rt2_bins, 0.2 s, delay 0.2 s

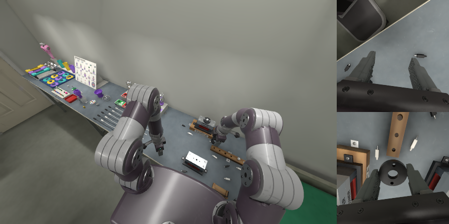R 482 -133 130, 1 0 -100, -97 -25 -1, 55. L 272 209 129, 0 -1 -100, 76 65 0, 70. Base. Camera 14 31 867, 60 26 -76, 39 -92 0

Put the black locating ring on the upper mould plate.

0 109 154 132 128 127 120 133 128 128 128 128 128 128 65 128 128 128
